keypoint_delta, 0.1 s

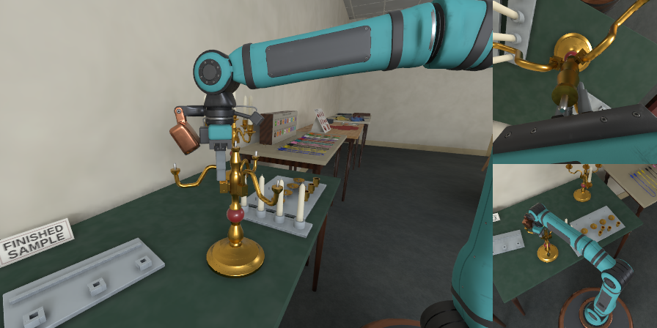R -58 174 510, 1 100 0, 13 0 -99, 10. Base. Camera 411, 0 28 96, 100 -1 0

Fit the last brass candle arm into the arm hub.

R501500499494500528501501477 B500500500
